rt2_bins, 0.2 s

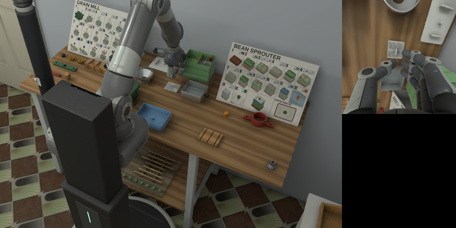R 650 65 104, 18 3 -98, 97 16 18, 10, tips 0 -18 176, 30 15 178, 0 16 178, -30 15 178. Base. Camera -669 -622 1282, 63 33 -70, 48 -87 2

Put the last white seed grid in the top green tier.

0 128 137 104 128 127 114 237 128 128 128 128 128 128 128 128 128 128 128 128 128 128 128
